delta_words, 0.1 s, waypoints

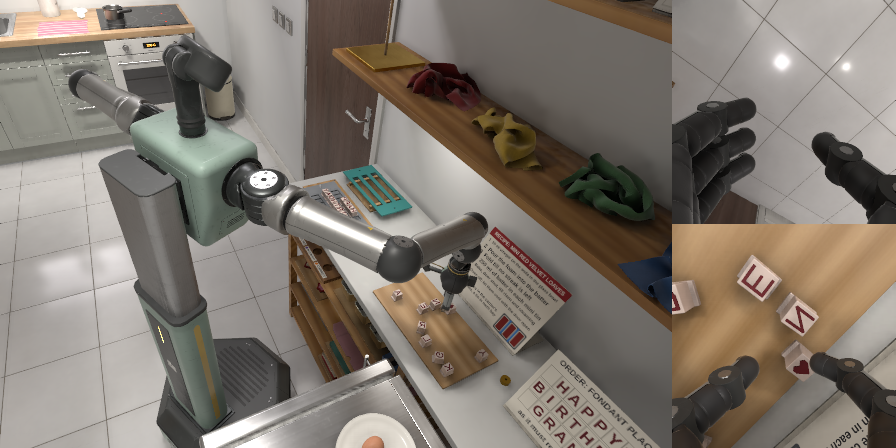R 394 1002 827, 1 100 7, 32 -7 94, 36, tips 0 -27 145, 23 102 129, 0 26 146, -23 103 129. L -726 1108 1554, -1 100 0, -87 0 49, 40, tips 0 29 145, 23 -28 147, 0 -28 147, -23 -28 147. Base. Camera 1104, 4 66 75, 100 -6 0

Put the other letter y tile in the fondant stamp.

R right 34 near 51 cw 14 open 1t500501500i500500500m500500500r500500500 L away 1 tipaway 0 open 1t500500500i500501500m500501500r500501500 B500500500
